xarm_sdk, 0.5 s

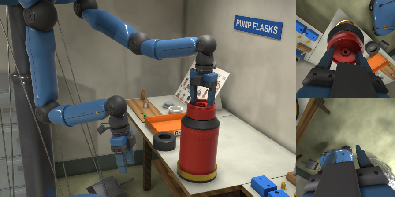R 411 -303 115, 17 -3 -99, -15 -99 0, 60. L 658 -97 303, 0 0 -100, -85 53 0, 67. Base. Camera 679 -1319 735, -18 93 -33, 98 19 2
right.set_servo_cartesian([411.5, -303.0, 115.1, 179.8, -9.8, -8.7])
right.set_gripper_position(542)
left.set_servo_cartesian([657.9, -97.1, 302.7, 179.9, 0.0, -121.9])
left.set_gripper_position(604)
base.move(0.0, 0.0, 0.0)

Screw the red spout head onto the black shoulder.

right.set_servo_cartesian([412.3, -303.3, 114.8, 179.8, -9.8, -8.7])
left.set_servo_cartesian([658.1, -98.0, 297.1, 180.1, 0.1, -170.1])
left.set_gripper_position(711)
base.move(-0.2, 0.1, 0.0)
